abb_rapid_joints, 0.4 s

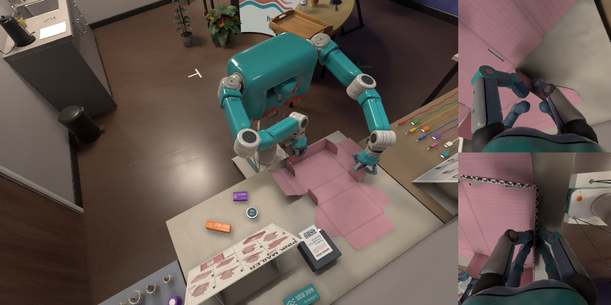R joints 82 39 -86 121 66 -81 -31, 383 -93 62, 24 -1 -97, -65 74 -16, 0, tips 0 -7 122, 7 0 123, 0 7 122, -8 0 123. L joints 80 16 -63 39 78 -81 -57, 613 92 55, 4 -10 -99, 6 99 -10, 7, tips 0 1 124, 19 0 91, 0 -19 91, -19 0 91. Torso joints 401. Base. Camera 799 -632 1035, -53 21 -82, 51 85 -11
T_ROB_R: MoveAbsJ [82.2,39.0,-85.5,120.6,66.0,-81.1,-30.6], vmax, fine, tool0;
T_ROB_R: g_MoveTo 0.4;
T_ROB_R: Set_thumb [0.0,-7.1,121.7];
T_ROB_R: Set_index [6.7,0.0,123.2];
T_ROB_R: Set_middle [0.0,6.7,122.4];
T_ROB_R: Set_ring [-8.0,0.0,123.0];
T_ROB_L: MoveAbsJ [79.7,16.4,-62.6,39.2,77.8,-81.2,-57.2], vmax, fine, tool0;
T_ROB_L: g_MoveTo 6.7;
T_ROB_L: Set_thumb [0.0,0.7,123.8];
T_ROB_L: Set_index [19.3,0.0,90.7];
T_ROB_L: Set_middle [0.0,-19.4,91.3];
T_ROB_L: Set_ring [-19.5,0.0,91.4];
Set_torso [401.5];
Set_base [0.0,0.0,0.0];

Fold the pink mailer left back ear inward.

T_ROB_R: MoveAbsJ [81.9,38.8,-85.8,119.7,66.1,-80.7,-31.5], vmax, fine, tool0;
T_ROB_R: g_MoveTo 0.0;
T_ROB_R: Set_thumb [0.0,13.6,105.9];
T_ROB_R: Set_index [-27.4,4.0,93.2];
T_ROB_R: Set_middle [-1.0,-25.2,94.4];
T_ROB_R: Set_ring [26.0,0.0,94.0];
T_ROB_L: MoveAbsJ [77.9,15.0,-59.2,39.1,83.1,-74.8,-59.2], vmax, fine, tool0;
T_ROB_L: g_MoveTo 3.8;
T_ROB_L: Set_thumb [0.0,-1.6,121.9];
T_ROB_L: Set_index [18.9,0.0,91.7];
T_ROB_L: Set_middle [0.0,-19.2,91.1];
T_ROB_L: Set_ring [-18.9,0.0,91.6];
